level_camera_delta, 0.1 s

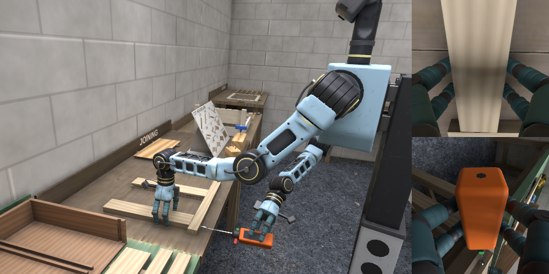R 192 585 745, -49 55 -68, -15 -82 -55, 34, tips 18 -24 129, 19 26 131, -19 26 130, -19 -24 130. L -119 578 842, 0 100 0, 26 0 96, 52, tips 19 32 130, 19 -36 131, -19 -36 131, -19 32 131. Base. Camera 1376, 1 31 95, 100 -4 0

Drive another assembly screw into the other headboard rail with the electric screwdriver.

R496500501500500500485t500539477i500445455m500445456r500553457 L500500500500500501485t500458480i500561460m500561459r500442459 B500500500
